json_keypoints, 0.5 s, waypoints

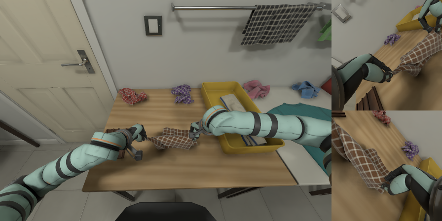R 411 -126 76, -26 3 -96, 95 15 -26, 0, tips 13 39 102, 18 48 106, 4 44 104. L 398 93 104, 10 -20 -98, -97 18 -13, 0, tips 15 -40 103, 19 -45 106, 4 -33 102. Base. Head 0 40. Camera 148 0 558, 67 0 -74, 0 -100 0
{"right": {"points": [442.9, -129.3, 191.9, 401.6, -127.1, 78.8, 420.7, -124.0, 73.7], "thumb": [13.1, 39.3, 101.8], "index": [18.1, 48.2, 105.9], "middle": [3.6, 44.1, 104.0]}, "left": {"points": [386.7, 116.9, 220.6, 388.6, 95.1, 102.2, 408.1, 91.5, 104.8], "thumb": [14.5, -40.4, 102.7], "index": [18.6, -45.3, 106.4], "middle": [4.0, -32.7, 102.3]}, "base": [0.0, 0.0, 0.000], "head": [-0.001, 0.701]}

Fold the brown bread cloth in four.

{"right": {"points": [460.9, -129.4, 171.6, 419.5, -127.1, 58.6, 438.9, -124.0, 53.3], "thumb": [17.3, 63.6, 87.5], "index": [16.1, 24.0, 93.6], "middle": [4.1, 35.5, 99.1]}, "left": {"points": [419.3, 111.2, 189.1, 407.4, 92.1, 70.8, 427.1, 88.0, 71.2], "thumb": [17.1, -67.7, 85.2], "index": [14.9, -18.1, 91.6], "middle": [4.9, -26.9, 98.3]}, "base": [0.0, 0.2, 0.000]}
